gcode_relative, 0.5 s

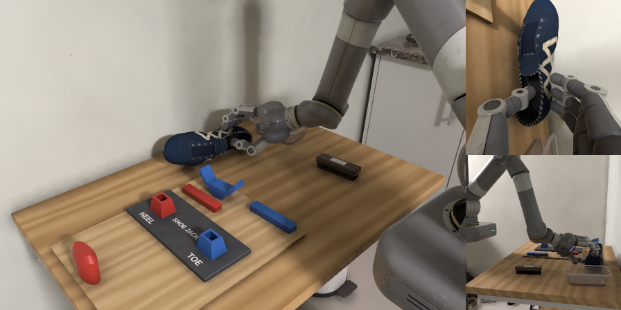R 741 -21 69, 81 41 -42, 49 -10 86, 29, tips 0 -27 176, 30 21 177, 0 24 178, -30 25 178. Base. Camera -94 613 588, 70 -52 -49, -60 -80 -1

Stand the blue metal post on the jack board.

G91 G1 X-20.3 Y5.7 Z5.7 A1.2 B4.5 C-0.1 S28.4
M100 (middle) 0.0 -1.2 0.0
M100 (ring) 0.0 -3.7 0.0
